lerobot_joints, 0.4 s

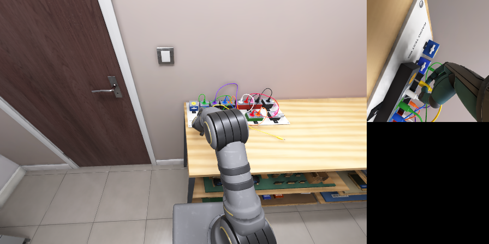R joints -16 38 -9 104 46 -37 -99, 637 -27 67, 46 -79 -41, 86 51 -1, 2, tips 16 26 91, 16 45 92, 6 38 53. Torso joints 548. Base. Camera 20 156 645, 68 -3 -73, -4 -100 0
{"j1.pos": -16.1, "j2.pos": 38.5, "j3.pos": -8.8, "j4.pos": 103.7, "j5.pos": 45.6, "j6.pos": -36.8, "j7.pos": -98.7, "grip.pos": 3, "thumb_x.pos": 15.5, "thumb_y.pos": 26.4, "thumb_z.pos": 90.9, "index_x.pos": 15.6, "index_y.pos": 44.9, "index_z.pos": 92.2, "middle_x.pos": 5.8, "middle_y.pos": 37.7, "middle_z.pos": 52.8, "t1.pos": 548.3, "forward.pos": 0.0, "left.pos": 0.0, "turn_left.pos": 0.0}

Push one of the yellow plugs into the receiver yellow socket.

{"j1.pos": -16.7, "j2.pos": 40.4, "j3.pos": -9.0, "j4.pos": 103.1, "j5.pos": 45.9, "j6.pos": -38.1, "j7.pos": -99.3, "grip.pos": 0, "thumb_x.pos": 15.6, "thumb_y.pos": 33.4, "thumb_z.pos": 87.9, "index_x.pos": 16.6, "index_y.pos": 38.9, "index_z.pos": 89.1, "middle_x.pos": 5.7, "middle_y.pos": 37.7, "middle_z.pos": 52.7, "t1.pos": 548.3, "forward.pos": 0.1, "left.pos": 0.1, "turn_left.pos": 0.0}
